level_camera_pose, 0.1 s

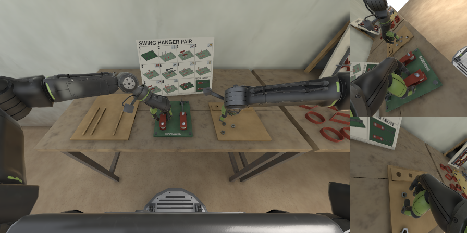R 240 443 373, 0 100 -1, 58 1 82, 15, tips 17 25 106, 17 68 107, 7 43 75, -10 40 66, -22 39 59. L -55 425 343, 3 100 3, -100 3 -2, 21, tips 15 -20 124, 15 -68 125, 7 -45 63, -10 -43 56, -22 -42 51. Base. Head 0 50. Camera 463, 0 77 64, 100 0 0
R560611343500600499558501582015t500500500i500500500m500500500r500500500l500500500 L486606336503600503400503498021t500500500i500500500m500500500r500500500l500500500 B500500500 E500500

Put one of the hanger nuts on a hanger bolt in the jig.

Rt500501500i500499500r500500499 Lt500499500i500497500m500501506r500502504l500501504
